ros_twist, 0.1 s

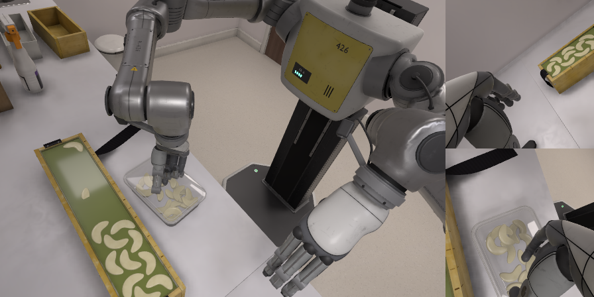R 670 20 76, 43 35 -83, -65 -52 -56, 25, tips 15 24 122, 16 85 125, 7 47 80, -11 43 71. L 596 319 206, 0 0 -100, -100 0 0, 104, tips 9 10 133, 25 -112 135, 7 -113 135, -11 -113 131. Camera 856 343 632, -51 -45 -74, -76 63 14

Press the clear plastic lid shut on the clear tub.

right_twist: {linear: {x: -0.086, y: -0.027, z: 0.169}, angular: {x: 0.00, y: 0.00, z: 0.00}}
right_gripper: {position: 0.047}
right_thumb: {thumb_x: -0.005, thumb_y: -0.031, thumb_z: 0.030}
right_index: {index_x: 0.015, index_y: 0.062, index_z: 0.018}
right_middle: {middle_x: 0.000, middle_y: 0.000, middle_z: 0.000}
right_ring: {ring_x: 0.000, ring_y: 0.000, ring_z: 0.000}
left_twist: {linear: {x: -0.004, y: -0.006, z: 0.003}, angular: {x: 0.00, y: 0.00, z: 0.00}}
left_gripper: {position: 0.104}
left_thumb: {thumb_x: 0.000, thumb_y: 0.000, thumb_z: 0.000}
left_index: {index_x: 0.000, index_y: 0.000, index_z: 0.000}
left_middle: {middle_x: 0.000, middle_y: 0.000, middle_z: 0.000}
left_ring: {ring_x: 0.000, ring_y: 0.000, ring_z: 0.000}
